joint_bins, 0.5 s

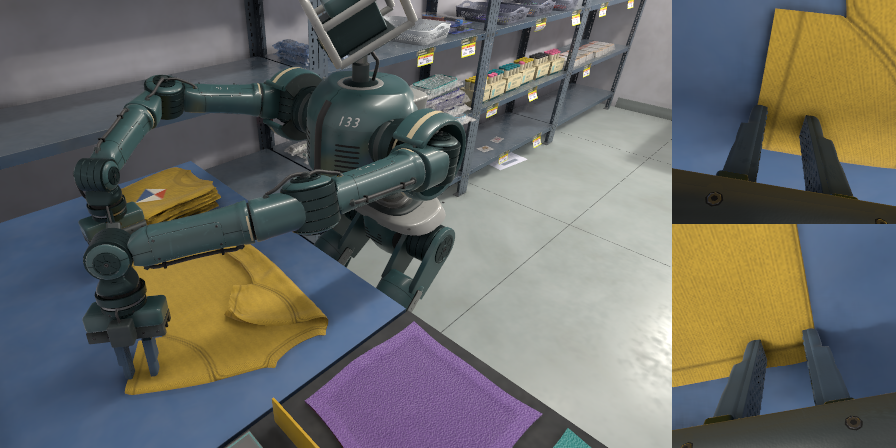R joints 102 25 -110 71 105 -79 -47, 566 -158 815, 0 -1 -100, 100 -1 0, 30. L joints 95 2 -109 30 -82 84 -96, 656 134 816, 10 16 -98, -83 56 1, 27. Torso joints 247. Base. Camera 744 698 1416, -56 -61 -56, -74 68 0

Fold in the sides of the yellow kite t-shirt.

127 128 128 127 127 129 128 70 127 128 128 126 128 127 127 64 128 128 128 128
